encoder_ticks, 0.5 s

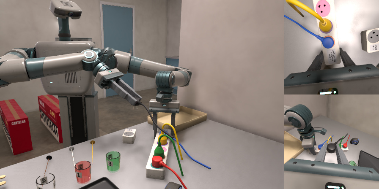R joints 87 -13 -84 100 -136 60 57, 478 407 210, 35 75 -55, 91 -42 0, 35. L joints -16 76 18 123 -102 95 16, 404 529 18, 7 0 -100, -21 -98 -1, 62. Torso joints 668. Camera 1252 424 438, -97 1 -26, 1 100 0
3044,1903,1089,3184,496,2733,2699,35,1869,2916,2248,3452,882,3128,2234,62,668

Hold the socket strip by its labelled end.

3022,1867,1054,2978,647,2518,2436,1,1861,2901,2246,3546,875,3150,2355,52,668
